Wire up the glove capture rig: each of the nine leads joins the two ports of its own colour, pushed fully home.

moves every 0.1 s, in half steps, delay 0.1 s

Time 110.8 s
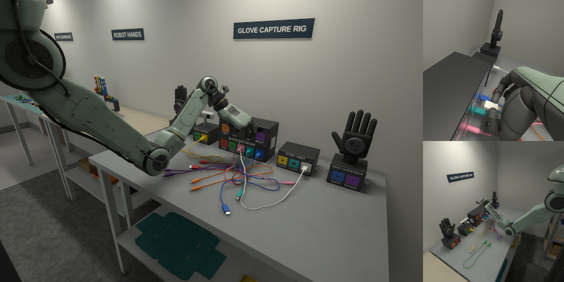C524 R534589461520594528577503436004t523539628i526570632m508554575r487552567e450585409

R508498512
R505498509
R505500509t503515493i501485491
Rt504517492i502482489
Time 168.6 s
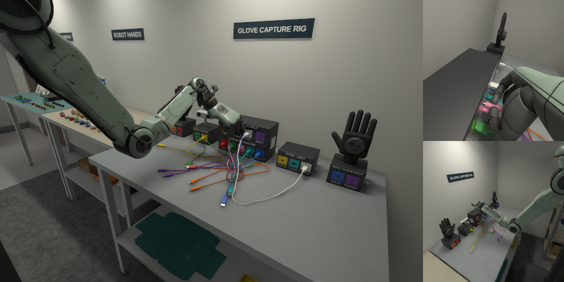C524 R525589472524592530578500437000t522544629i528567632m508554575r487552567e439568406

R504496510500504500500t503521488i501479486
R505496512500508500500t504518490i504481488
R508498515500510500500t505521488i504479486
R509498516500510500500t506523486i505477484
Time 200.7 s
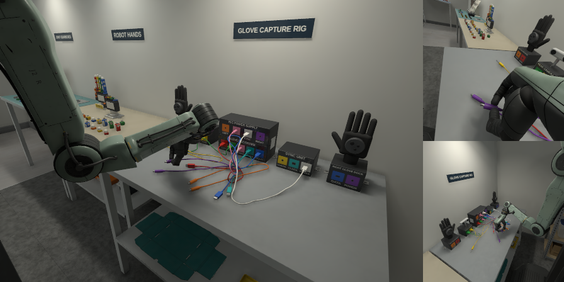C524 R464598429467594494477499597000t519541629i525565631m508554575r487552567e419563367

R560394510499558501500t501513494i503485490
R566404511499562501500t502515493i504483488
R572428511500568500500t502517492i504482487
R579452513500574500500t503519490i504481485
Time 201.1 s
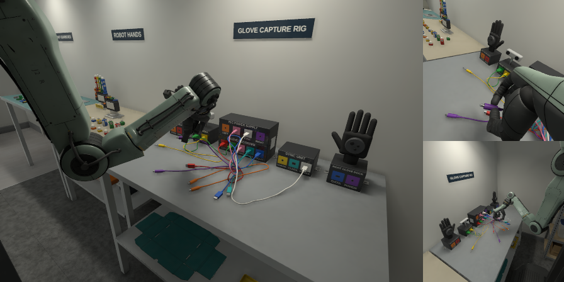C524 R477576432467594508520499598000t518541628i526564631m508554576r487552567e424562368

R583474514500580500500i504480485
R587490516500586500500
R587500516499586499500t504518491
R585502517499582499500
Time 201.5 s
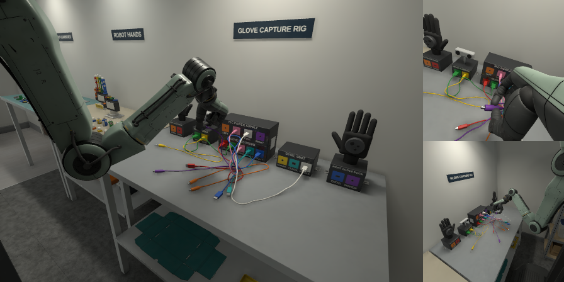C524 R496569436476594525573500569000t515542628i526563630m508554576r487552567e424562368

R581506519500580497500
R577516517499578496500
R573524515497574497500
R571536517499572499500t508517493
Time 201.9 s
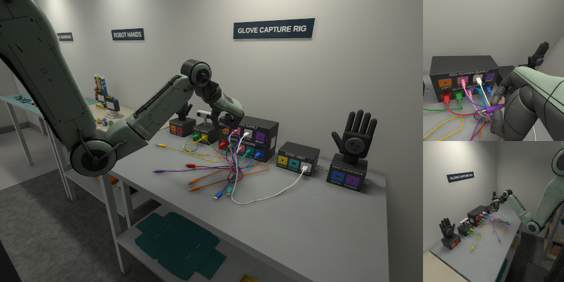C524 R515570440494594535599501515000t513543627i526563630m508554576r487552567e426561372

R573548518499572499500
R570554521499566499500
R564554523499558499500
R557550524497550497500
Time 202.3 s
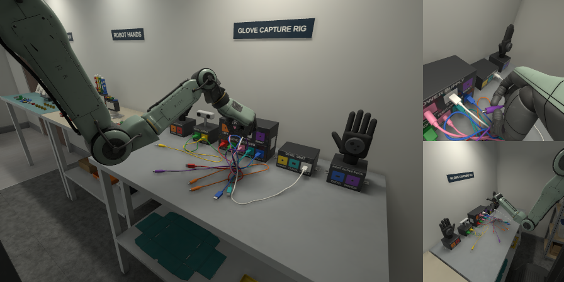C524 R531579444512594533593501463000t512543627i526563630m508554576r487552567e433558382

R547538525496536498500
R534526523497522500500
R520514517
R508504512
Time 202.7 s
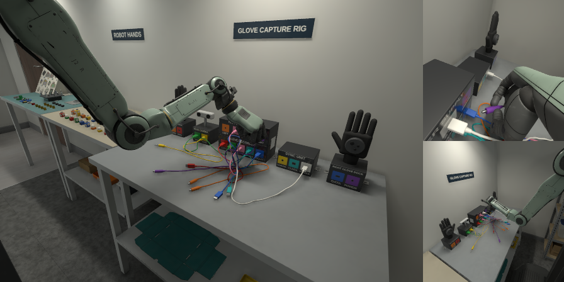C524 R543588449521594527578500438000t512543627i526563630m508554576r487552567e442553392

Rt508516494i503482486
Rt508511497i503486489m500500499r500501499
R500502500t508507498i502490492m500500498
Rt508506499i501492494m500500499
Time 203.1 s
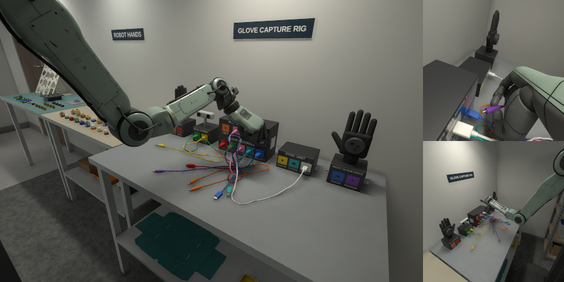C524 R544588450521594527578500437000t513543627i526563630m508554576r487552567e443552393

R500500500t507507498i502491493
Rr500500501
hold
R503500500500506500500
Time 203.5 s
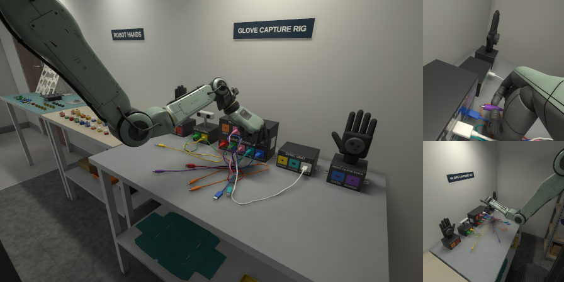C524 R544588450521594527578500438000t518541629i525564631m508554575r487553566e443552393

R507500502500512500500
R511500503500520500500
R514502504499528501500
R514500504499526501500
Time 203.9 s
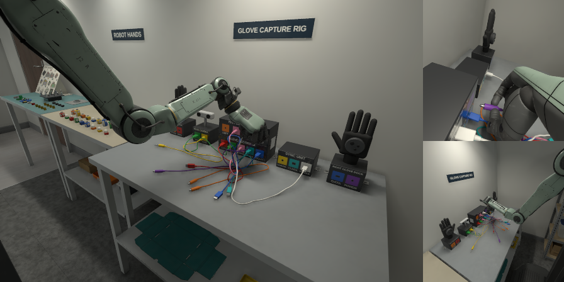C524 R545588450524594525572500431000t518541629i525564631m508554575r486553567e445550396

R511500503500520500500t502510496i502489492m500500501r500499500
R506500500500512500500t502509497i502490493
Ri500491494
Ri497494496
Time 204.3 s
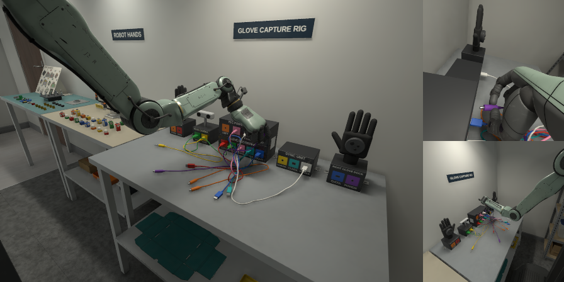C524 R548588451527594520561500420000t517542628i530563630m508554575r487552567e449546401

Ri502490493
hold
R500500506500496500500
R498500513500492500500
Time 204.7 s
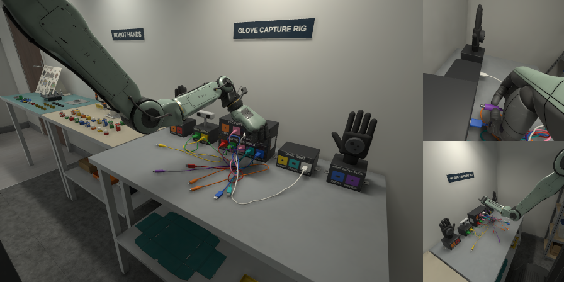C524 R548588451527594520560500420000t517541628i525564631m508554576r487552567e449546401

R500500518500490500500
R503500519500490500500
R505500514
R505500512500498500500
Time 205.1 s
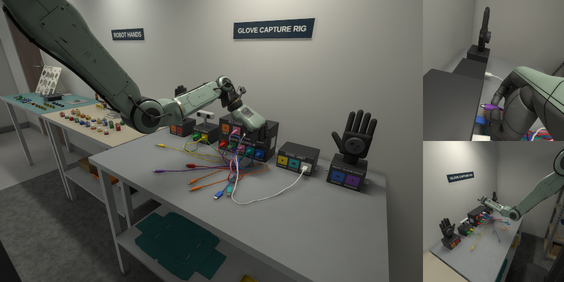C524 R548588454525594522566500425000t517541628i525564631m508554576r487552567e449545402

hold
Rt504510496i503487490
R504498507t504512495i503485489
Rt504514494i504483487
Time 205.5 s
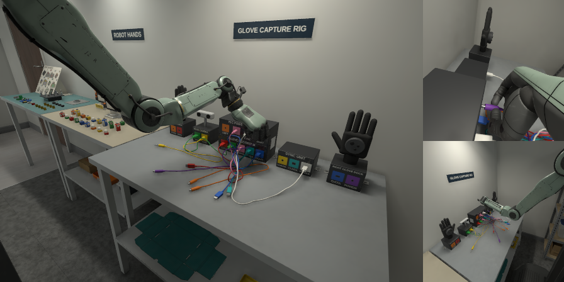C524 R548589455525594522566500425000t516542628i525564631m508554576r487552567e450545403

Rt505516493i504482486
Rt505517493i503481486
Rt505518492i504480484
R500498506t506517492
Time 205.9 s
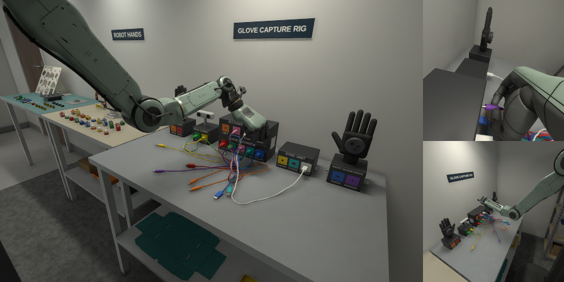C524 R548589455525594522566500425000t515542628i525564630m508554576r487552567e450545403

R497498500i504481485
R493500493t507514495i503483487
R491500487t506510497i502487490m500500499r500501499
R488500484t507506499i502491494
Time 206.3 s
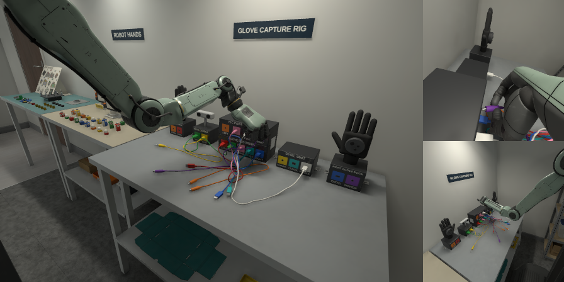C524 R548588455525594522566500425000t514543627i526563630m508554576r487552567e449545402

R491500487
R495500491
Ri498492495m500500501r500499501
hold
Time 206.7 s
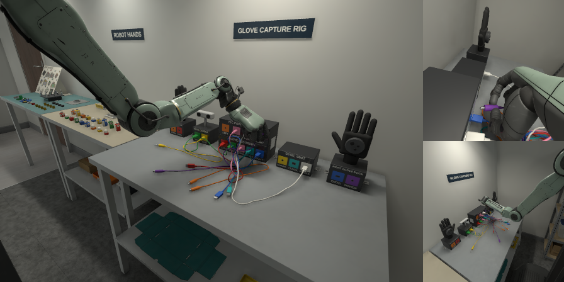C524 R546588452525594522566500425000t517542628i529563630m508554575r486553566e447547400

R499500499
Ri502490492
hold
hold
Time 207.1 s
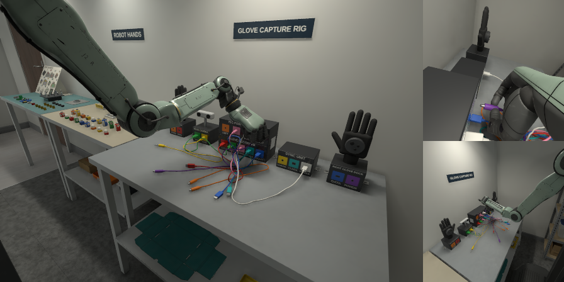C524 R546588452525594522566500425000t517541629i525564631m508554576r487552567e447547400

R501500501
R504502504
R508502509
R511502515500498500500
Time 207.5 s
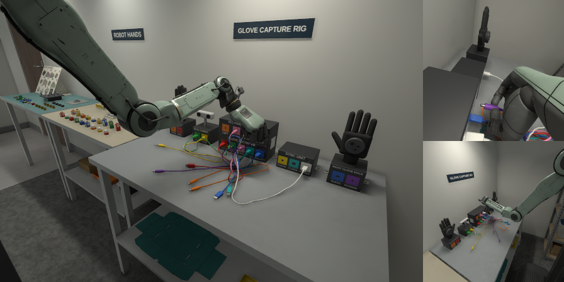C524 R546588452525594522566500425000t518541629i525564631m508554576r487552567e447547400

R512500516
R508500512
R505498506
Rt503509496i503488492
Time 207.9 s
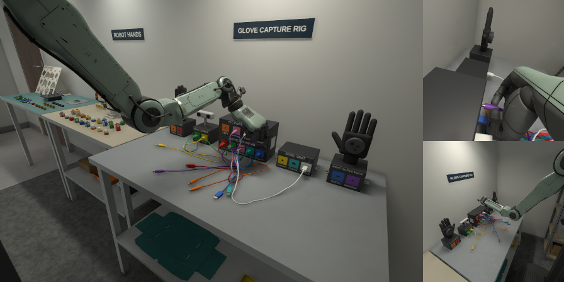C524 R548589455525594522567500426000t518541629i525564631m508554576r487552567e449545402

R501498504t503511495i503486490
Rt503513494i504484488
Rt503515493i504483487
Rt504516493i504481486
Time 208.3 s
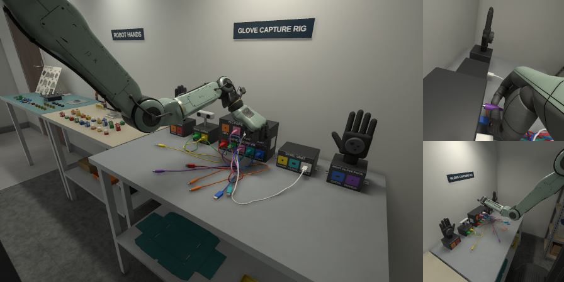C524 R548589455525594522567500426000t517542628i525564631m508554576r487552567e450545402

Rt504521490i505478482
Rt505523488i506476480
R501496504
R503494506i505475479
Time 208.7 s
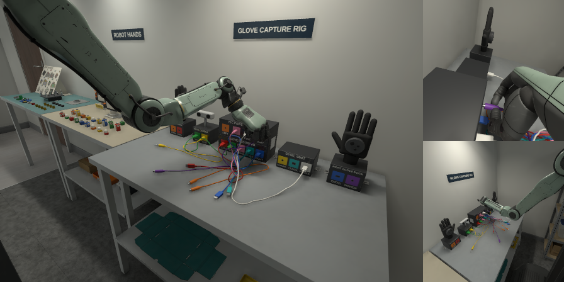C524 R549589455525594522567500426000t516543628i525564631m508554576r487552567e450545403

R502494509501502499500
R504494513501506499500
R506492519500508500500
R509494522500508500500
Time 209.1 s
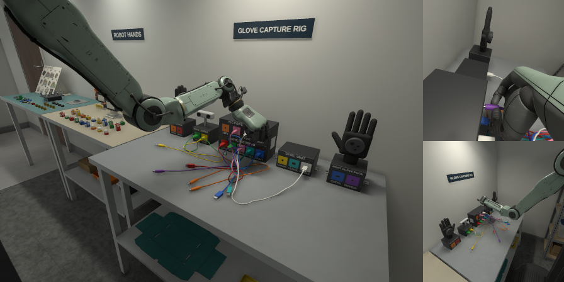C524 R549589455525594522565500424000t515543628i526564631m508554576r487552567e451544404

R509494525501506499500
R509494525501506499500t508520490
R509494525501504499500t513522487i505477483
hold
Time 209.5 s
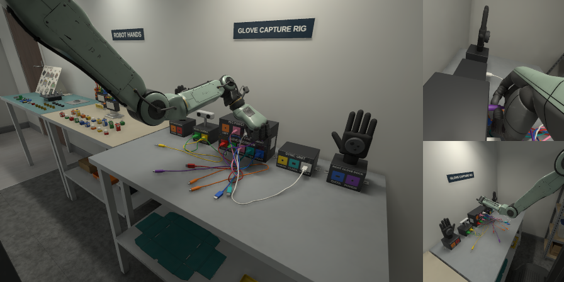C524 R550589456526594520560500420000t512545627i526565631m508554576r487552567e453541407

R504494523
hold
R507494520
hold
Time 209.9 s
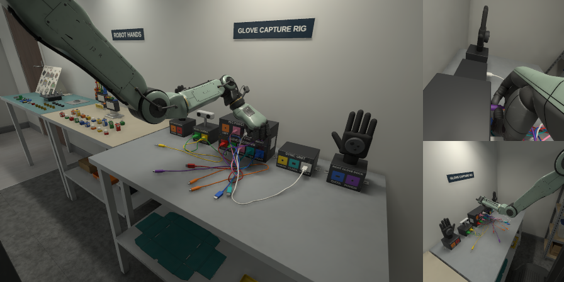C524 R550589458527594520559500419000t512546627i525565631m508554576r487552567e454540408

hold
R508494517501500499500
R507494520500502500500
R507494520500502500500
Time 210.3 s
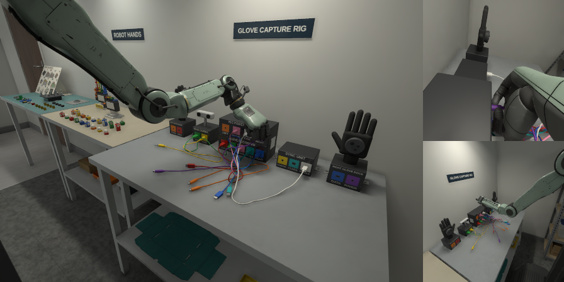C524 R550589458527594520558500419000t512546627i525565631m508554576r487552567e454540408

R509494522501502499500
hold
hold
R508494517t510515492i504483489
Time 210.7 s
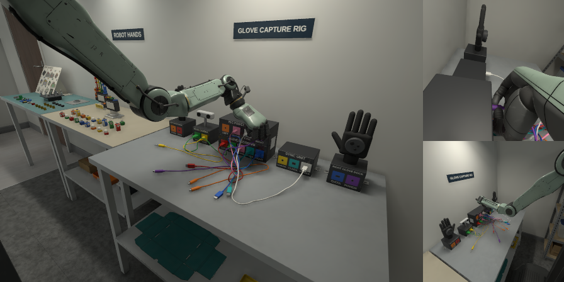C524 R550589458527594519556500417000t511546627i525565631m508554576r487552567e454539409

R506494516t503505498i501494497
R504496510t500499500i500500501
R501498504i500500499
R499500499t501498500i500500499
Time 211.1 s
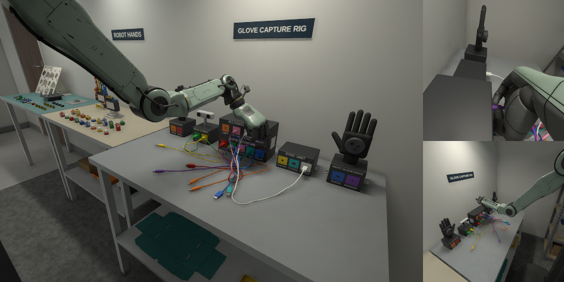C524 R550588458528594519557500418000t511545627i524566632m508554576r487552567e454539409

R496502496i500500499
Rt500496500i500502499
Rt504492501i499508499m500499505r500498504
Rt506491502i499510499m500499507r500497507
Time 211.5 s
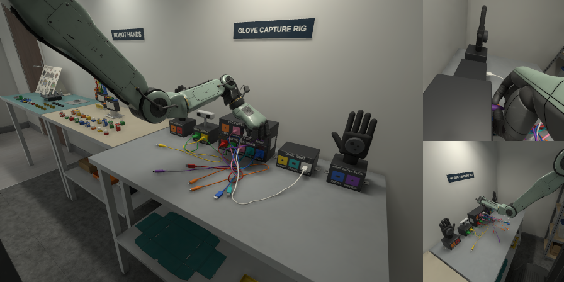C524 R550588458527594520557501418000t512543627i524568631m508554576r487552567e453540408

Rt510491502i499506500m500500507r500497508
R499502501t509492502i500501500m500500507r500499507
R497496500t509494501m500499506r500500505
R494488500m500500503r500500504
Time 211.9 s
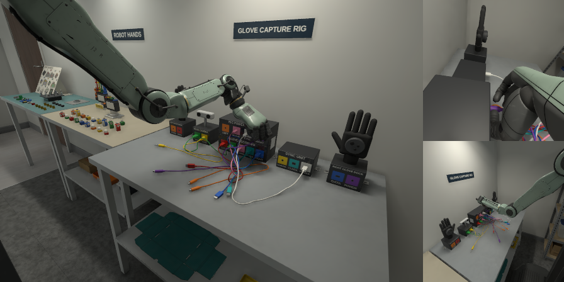C524 R550588457527594520557501418010t520536628i523576630m508554584r487548576e453540408

R485476498499496499500t506497500m500500502
R471466494499492499500m500500502
R451464490500486500500t502500500
R435466491500480500500t497504500
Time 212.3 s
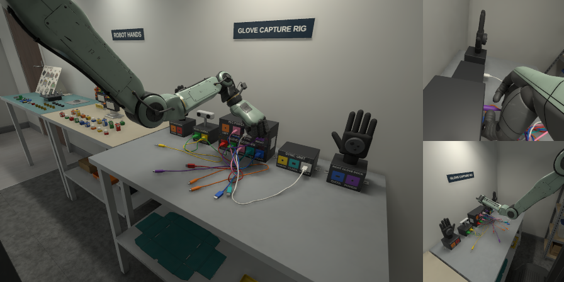C524 R546584456527594520560500420013t527532628i524575630m508553588r487548580e450543405

R421474496500474500500t495505500
R409484504500470500500t496505500
R402496513500470500500
R400504520500472500500
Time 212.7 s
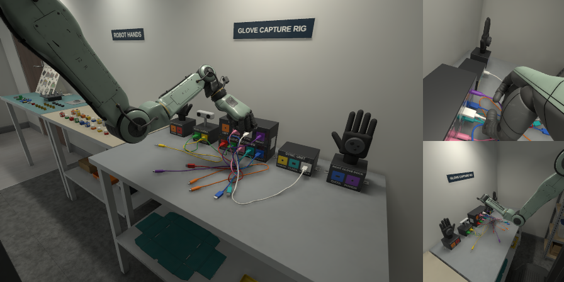C524 R529578456523594525574500433008t523537628i524575630m508553589r487548580e438552397

R401510524500472500500
R401512527501472501500
R402514526501472501500
R406516528500472500500
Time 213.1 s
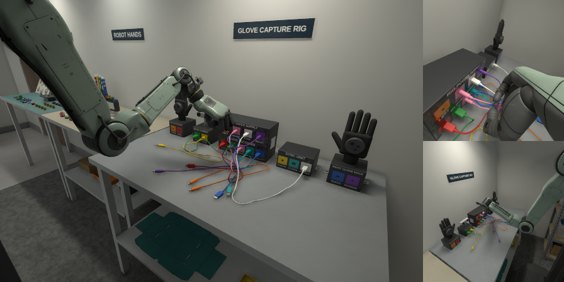C524 R507579461517594530587500450007t523538628i524575630m508553589r487548580e425558388

R414520527500476500500
R421524525500478503500
R429530526500480503500
R435532526501482501500
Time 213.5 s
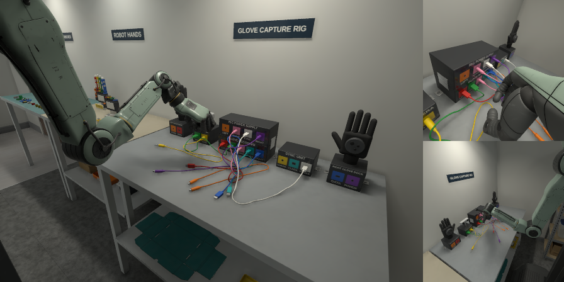C524 R488584467512594532594499467007t523538628i524575630m508553589r487548580e417561381

R445528523501484501500
R452524519501486501500
R467518514501490501500
R478512509500494500500
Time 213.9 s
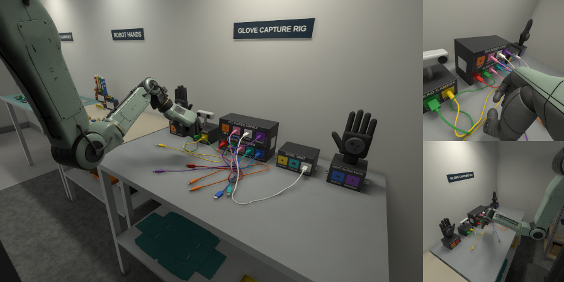C524 R475590472508594534598500479007t523538628i524575630m508553589r487548580e413562377

R488506505
hold
hold
R509502495496490504500t499497500i499503500
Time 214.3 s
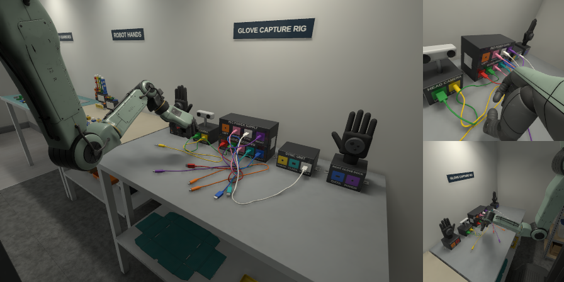C524 R472592473507594534598500481007t523538628i524575630m508553589r487548580e412562376

R517506492488480505500
R528510489481466506500i500502500
R536512486474454507500
R540512485471450504500
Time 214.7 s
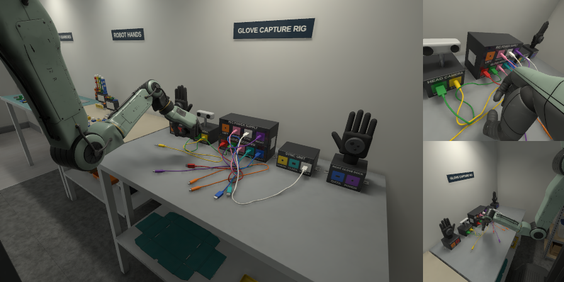C524 R475593471499597526600502496011t522535628i523578630m508553589r487548580e414562377

R542514487470448500500
R542516484469448498500
R543516482466446495500
R546516483466442493500
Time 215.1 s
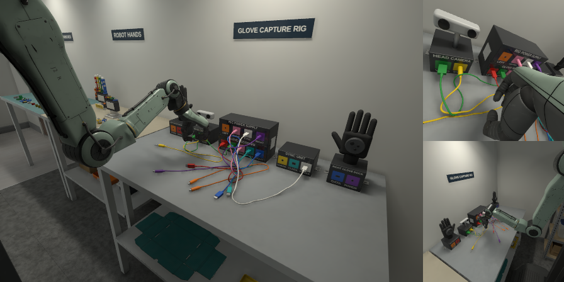C524 R483597467492600501594508534011t522535628i524578630m508553589r487548580e419561381

R549518480467446490500
R549520477470452487500
R546518480475460487500
R544518477482468489500
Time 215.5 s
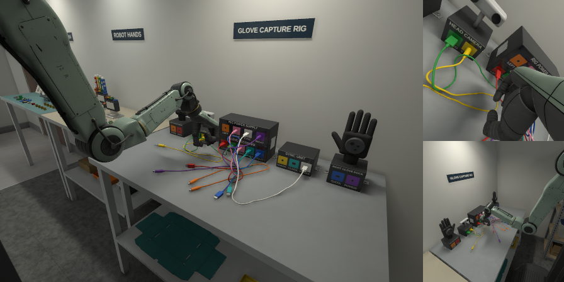C524 R495601461503597475574515566011t522535628i524578630m508553589r487548580e425559385

R539516478486476491500
R534514481488480489500
R526510487490486492500
R516506491493492495500
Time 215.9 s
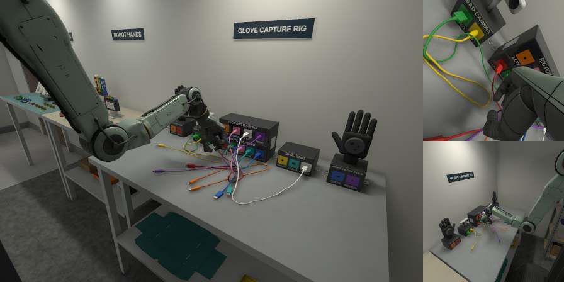C524 R504604456517592465560519578011t522535628i524578630m508553589r487548580e427559385

R509502495497494497500
hold
R500500500
hold
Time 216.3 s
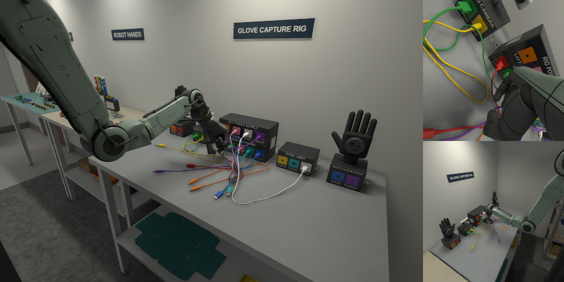C524 R507605455521591463557520580011t522535628i524578630m508553589r487548580e427559384

hold
R504502502
R510504502499500499500
R517506501499500496500
R521510500497500494500
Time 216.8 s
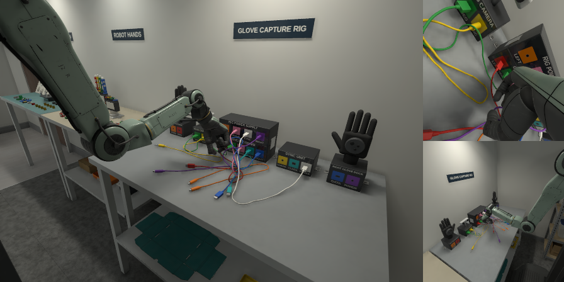C524 R508605455521590463557520580011t522535628i524578630m508553589r487548580e428559385

R524510497
R523506490
R524504484
R525502483
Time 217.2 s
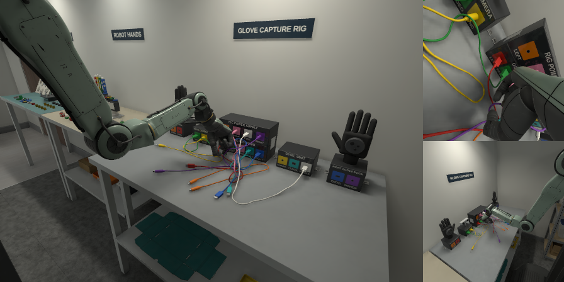C524 R513607454523589462557519580011t522535628i524578630m508553589r487548580e429558386

R521502484
R515502489
R509502495
hold
